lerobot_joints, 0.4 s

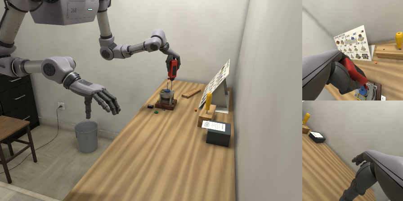R joints -40 8 138 0 -40 0, 322 -291 287, 35 -8 -93, 93 13 34, 96, tips 15 -12 123, 26 105 124, 5 106 125, -16 106 122, -40 102 103. L joints -6 15 116 -12 -85 49, 417 404 273, 0 0 -100, -71 -71 0, 35, tips 15 -20 125, 23 -70 125, 5 -70 125, -12 -43 56, -28 -40 51. Torso joints 698. Base. Camera 698 -911 658, -27 87 -41, 95 31 3
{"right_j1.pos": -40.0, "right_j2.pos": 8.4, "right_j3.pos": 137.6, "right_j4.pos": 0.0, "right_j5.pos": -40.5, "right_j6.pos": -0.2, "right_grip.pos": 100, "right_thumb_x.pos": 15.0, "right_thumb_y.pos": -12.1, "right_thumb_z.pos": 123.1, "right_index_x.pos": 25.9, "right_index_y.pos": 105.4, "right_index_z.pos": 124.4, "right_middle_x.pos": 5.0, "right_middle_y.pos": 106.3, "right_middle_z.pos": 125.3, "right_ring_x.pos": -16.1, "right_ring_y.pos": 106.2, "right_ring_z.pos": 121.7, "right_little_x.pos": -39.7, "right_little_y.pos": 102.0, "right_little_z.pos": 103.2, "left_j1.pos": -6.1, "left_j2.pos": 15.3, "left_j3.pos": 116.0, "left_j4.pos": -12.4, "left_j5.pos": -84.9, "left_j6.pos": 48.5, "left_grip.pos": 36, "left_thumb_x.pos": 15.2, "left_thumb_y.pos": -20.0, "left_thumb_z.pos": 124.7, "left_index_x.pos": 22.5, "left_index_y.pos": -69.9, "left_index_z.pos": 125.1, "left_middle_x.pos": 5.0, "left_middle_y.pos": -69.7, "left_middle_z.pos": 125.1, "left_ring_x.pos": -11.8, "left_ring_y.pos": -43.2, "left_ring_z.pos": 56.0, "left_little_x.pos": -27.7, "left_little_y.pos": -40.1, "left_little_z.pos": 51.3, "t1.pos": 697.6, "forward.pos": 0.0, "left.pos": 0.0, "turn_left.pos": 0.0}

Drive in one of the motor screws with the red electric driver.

{"right_j1.pos": -40.0, "right_j2.pos": 8.4, "right_j3.pos": 137.6, "right_j4.pos": 0.0, "right_j5.pos": -40.5, "right_j6.pos": -0.3, "right_grip.pos": 100, "right_thumb_x.pos": 15.0, "right_thumb_y.pos": -12.0, "right_thumb_z.pos": 123.1, "right_index_x.pos": 25.9, "right_index_y.pos": 105.4, "right_index_z.pos": 124.4, "right_middle_x.pos": 5.0, "right_middle_y.pos": 106.3, "right_middle_z.pos": 125.3, "right_ring_x.pos": -16.1, "right_ring_y.pos": 106.2, "right_ring_z.pos": 121.8, "right_little_x.pos": -39.7, "right_little_y.pos": 102.0, "right_little_z.pos": 103.2, "left_j1.pos": -6.2, "left_j2.pos": 17.5, "left_j3.pos": 116.2, "left_j4.pos": -9.2, "left_j5.pos": -85.2, "left_j6.pos": 50.0, "left_grip.pos": 21, "left_thumb_x.pos": 24.5, "left_thumb_y.pos": -80.8, "left_thumb_z.pos": 86.8, "left_index_x.pos": 19.7, "left_index_y.pos": -37.9, "left_index_z.pos": 111.1, "left_middle_x.pos": 5.0, "left_middle_y.pos": -40.8, "left_middle_z.pos": 110.7, "left_ring_x.pos": -11.7, "left_ring_y.pos": -42.8, "left_ring_z.pos": 55.9, "left_little_x.pos": -27.4, "left_little_y.pos": -39.8, "left_little_z.pos": 51.6, "t1.pos": 697.7, "forward.pos": 0.1, "left.pos": 0.2, "turn_left.pos": 0.0}
